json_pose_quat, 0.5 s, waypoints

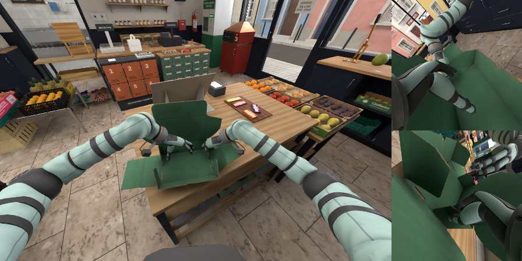R 535 -97 912, 33 10 -94, -9 99 7, 0, tips 15 34 105, 21 44 105, 4 45 105. L 456 35 980, -4 -9 -99, -21 97 -8, 81, tips 13 10 103, 18 -89 104, 3 -89 105. Base. Camera 125 -6 1416, 74 -5 -67, -6 -100 0
{"right": {"position": [0.535, -0.097, 0.912], "rotation": [0.171, -0.038, 0.984, 0.044], "gripper": 0.000, "thumb": [0.015, 0.034, 0.105], "index": [0.021, 0.044, 0.105], "middle": [0.004, 0.045, 0.105]}, "left": {"position": [0.456, 0.035, 0.980], "rotation": [0.027, 0.105, -0.993, 0.043], "gripper": 0.081, "thumb": [0.013, 0.010, 0.103], "index": [0.018, -0.089, 0.104], "middle": [0.003, -0.089, 0.105]}, "base": [0.000, 0.000, 0.000]}

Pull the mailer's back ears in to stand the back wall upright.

{"right": {"position": [0.535, -0.096, 0.909], "rotation": [0.169, -0.039, 0.984, 0.042], "thumb": [0.023, 0.054, 0.095], "index": [0.016, 0.030, 0.098], "middle": [0.004, 0.042, 0.103]}, "left": {"position": [0.438, 0.072, 0.990], "rotation": [0.181, 0.310, -0.896, 0.262], "thumb": [0.013, 0.010, 0.104]}, "base": [0.000, 0.000, -0.001]}
